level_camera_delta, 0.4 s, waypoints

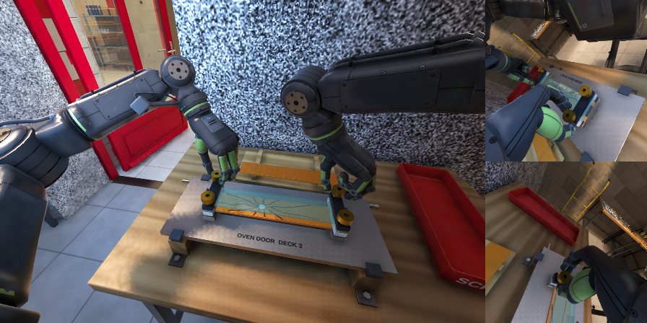R 205 295 300, -1 100 1, 93 1 -36, 28, tips 15 26 124, 24 68 125, 7 68 125, -10 40 63, -22 39 57. L -59 295 350, 0 100 0, -79 0 62, 29, tips 15 -25 124, 24 -69 125, 6 -69 125, -10 -40 66, -22 -39 60. Base. Camera 430, 0 60 80, 100 0 0

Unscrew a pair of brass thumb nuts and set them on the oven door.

R501501500500498500493t500504500i500495500m500496500r500500503l501499503 L500501501500499501492t500496500i500505500m500505500r500500499l500500500
